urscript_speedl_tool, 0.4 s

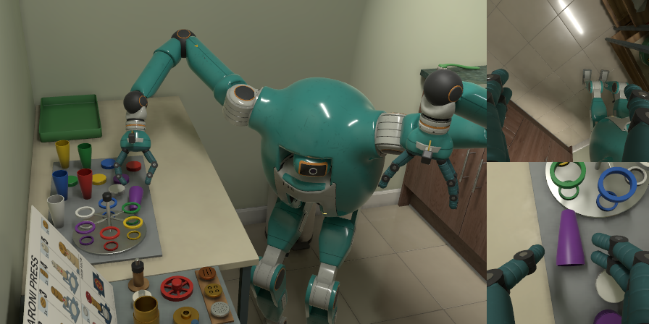R -281 851 1393, 6 82 -57, -100 1 -9, 53, tips 0 -36 146, 12 35 147, -12 35 147. L 404 600 986, 0 100 0, -91 0 42, 126, tips 0 75 145, 12 -74 147, -12 -74 147. Base. Camera 1692, 2 49 87, 100 -5 0

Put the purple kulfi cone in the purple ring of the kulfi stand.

speedl(in_tool([-0.028, 0.003, 0.044, 0.00, 0.00, 0.00]), a=5) # right
rq_move(146) # right
set_thumb([0.000, 0.000, 0.000]) # right
set_index([0.000, 0.000, 0.000]) # right
set_middle([0.000, 0.000, 0.000]) # right
speedl(in_tool([0.000, 0.000, 0.000, 0.00, 0.00, 0.00]), a=5) # left
rq_move(0) # left
set_thumb([0.000, 0.000, 0.000]) # left
set_index([0.000, 0.000, 0.000]) # left
set_middle([0.000, 0.000, 0.000]) # left
set_base([0.000, 0.000, 0.000])
